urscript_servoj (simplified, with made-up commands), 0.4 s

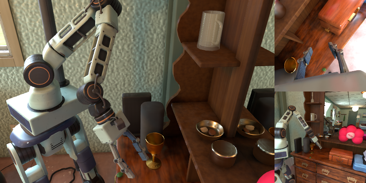R joints 116 -49 108 141 -63 -51 -98, 488 51 183, 55 15 -82, 11 -99 -11, 70. Torso joints 420. Camera 826 -340 744, -57 66 -48, 76 65 0
servoj([2.0292, -0.8470, 1.8868, 2.4526, -1.0968, -0.8926, -1.7062])
rq_move(126)
set_torso([0.420])

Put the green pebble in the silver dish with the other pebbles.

servoj([2.2018, -0.9652, 1.9740, 2.4979, -1.0592, -1.1804, -2.1109])
rq_move(144)
